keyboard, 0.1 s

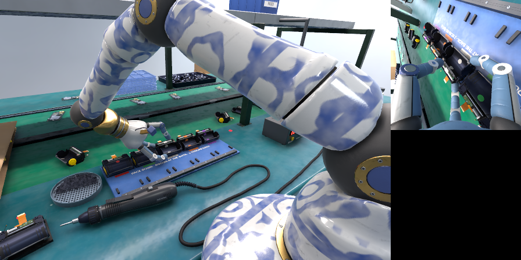R -103 356 597, 63 62 46, -51 78 -35, 62, tips 0 -35 146, 36 18 146, -36 19 146. Base. Camera 399, 1 44 90, 100 -3 0

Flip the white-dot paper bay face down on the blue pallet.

> x16
